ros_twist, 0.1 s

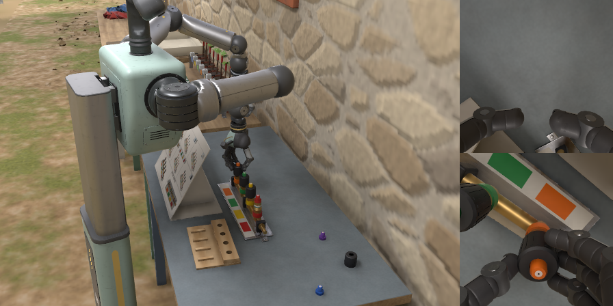R 424 89 116, 0 -2 -100, -48 88 -2, 30, tips 0 -23 145, 23 16 145, 0 25 147, -23 16 146. L 560 346 198, 1 0 -100, 63 -77 1, 20, tips 0 20 129, 23 -102 129, 0 -18 130, -23 -102 129. Base. Camera -346 -1374 1006, 40 80 -45, 89 -45 0

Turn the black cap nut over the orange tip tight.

right_twist: {linear: {x: -0.011, y: -0.003, z: 0.003}, angular: {x: -0.01, y: -0.05, z: -1.98}}
right_gripper: {position: 0.016}
right_thumb: {thumb_x: 0.000, thumb_y: -0.019, thumb_z: 0.001}
right_index: {index_x: 0.000, index_y: 0.016, index_z: -0.001}
right_middle: {middle_x: 0.000, middle_y: 0.000, middle_z: 0.000}
right_ring: {ring_x: 0.000, ring_y: 0.000, ring_z: 0.000}
left_twist: {linear: {x: 0.000, y: 0.000, z: 0.000}, angular: {x: 0.00, y: 0.00, z: 0.00}}
left_gripper: {position: 0.020}
left_thumb: {thumb_x: 0.000, thumb_y: 0.000, thumb_z: 0.000}
left_index: {index_x: 0.000, index_y: 0.000, index_z: 0.000}
left_middle: {middle_x: 0.000, middle_y: 0.000, middle_z: 0.000}
left_ring: {ring_x: 0.000, ring_y: 0.000, ring_z: 0.000}
cmd_vel: {linear: {x: 0.000, y: 0.000}, angular: {z: 0.00}}
